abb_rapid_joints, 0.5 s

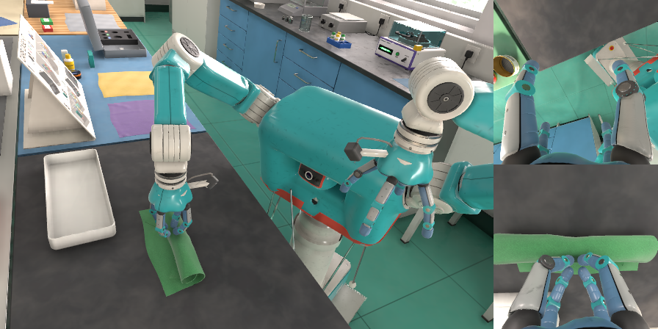R joints 134 45 -111 83 127 -75 32, 545 -121 47, 1 0 -100, 94 35 1, 13, tips 0 -13 123, 13 0 123, 0 14 123, -14 0 123. L joints 154 75 -96 104 -44 104 -28, 377 228 241, 0 0 -100, 0 -100 0, 126, tips 0 73 123, 73 0 123, 0 -73 123, -73 0 123. Torso joints 162. Base. Camera 890 309 605, -66 -49 -57, -65 75 12
T_ROB_R: MoveAbsJ [134.1,45.1,-110.8,83.2,127.1,-74.8,32.0], vmax, fine, tool0;
T_ROB_R: g_MoveTo 13.4;
T_ROB_R: Set_thumb [0.0,-12.7,122.7];
T_ROB_R: Set_index [13.0,0.0,122.9];
T_ROB_R: Set_middle [0.0,14.1,123.3];
T_ROB_R: Set_ring [-14.0,0.0,123.3];
T_ROB_L: MoveAbsJ [153.7,75.3,-95.8,104.0,-43.6,103.6,-28.5], vmax, fine, tool0;
T_ROB_L: g_MoveTo 126.1;
T_ROB_L: Set_thumb [0.0,72.7,123.1];
T_ROB_L: Set_index [72.8,0.0,123.1];
T_ROB_L: Set_middle [0.0,-72.8,123.1];
T_ROB_L: Set_ring [-72.8,0.0,123.1];
Set_torso [162.3];
Set_base [0.0,0.0,0.0];

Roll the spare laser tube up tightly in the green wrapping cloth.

T_ROB_R: MoveAbsJ [129.6,42.4,-112.2,73.7,126.6,-75.3,25.1], vmax, fine, tool0;
T_ROB_R: g_MoveTo 15.2;
T_ROB_R: Set_thumb [0.0,-14.1,123.5];
T_ROB_R: Set_index [13.7,0.0,123.4];
T_ROB_R: Set_middle [0.0,14.5,123.5];
T_ROB_R: Set_ring [-13.6,0.0,123.3];
T_ROB_L: MoveAbsJ [153.9,75.2,-95.7,103.8,-43.5,103.8,-28.5], vmax, fine, tool0;
Set_torso [161.2];
Set_base [-0.1,0.0,0.0];
